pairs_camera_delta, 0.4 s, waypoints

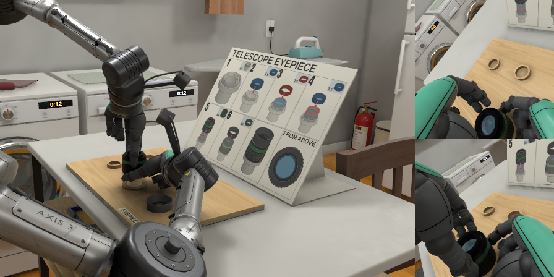R -150 71 983, -84 30 45, 38 -25 89, 25, tips 16 20 124, 15 77 125, 7 45 63, -10 43 56, -22 42 51. L -151 32 974, -4 96 29, 17 29 -94, 55, tips 15 -12 124, 24 -81 126, 7 -81 125, -10 -40 66, -21 -39 60. Camera 398, 3 -96 -29

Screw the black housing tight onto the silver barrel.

R: position x=+0 y=+0 z=+0 grip=-15 thumb thumb_x=+2 thumb_y=+28 thumb_z=-8 index index_x=+3 index_y=-27 index_z=-7 middle middle_x=+0 middle_y=+0 middle_z=+0 ring ring_x=+0 ring_y=+0 ring_z=+0 little little_x=+0 little_y=+0 little_z=+0 | L: position x=+0 y=+0 z=+0 rotation rx=+0.0 ry=+0.1 rz=+0.2 grip=-11 thumb thumb_x=+0 thumb_y=-5 thumb_z=+0 index index_x=-1 index_y=+5 index_z=+0 middle middle_x=+0 middle_y=+5 middle_z=+0 ring ring_x=+0 ring_y=+0 ring_z=+0 little little_x=+0 little_y=+0 little_z=+0
